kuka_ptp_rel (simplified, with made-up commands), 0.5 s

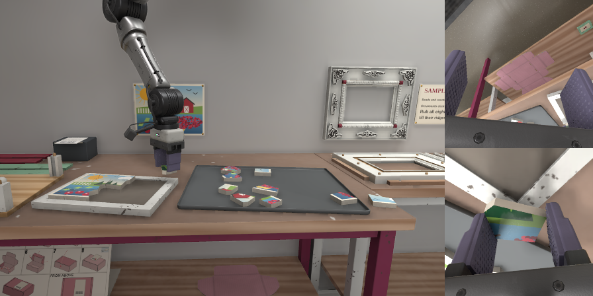R joints 14 67 -103 109 4 -41 -86, 71 -377 65, 0 0 -100, -4 -100 0, 51. L joints 48 -2 -61 69 40 -96 56, 525 -64 276, 0 0 -100, 0 -100 0, 94. Torso joints 677. Base. Camera 530 309 292, -68 -70 -21, -71 70 1

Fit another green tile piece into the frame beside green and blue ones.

R: PTP_REL {A1 0.23, A2 0.32, A3 8.99, A4 -2.33, A5 13.56, A6 1.14, A7 19.94}
R: GRIP(49.1)
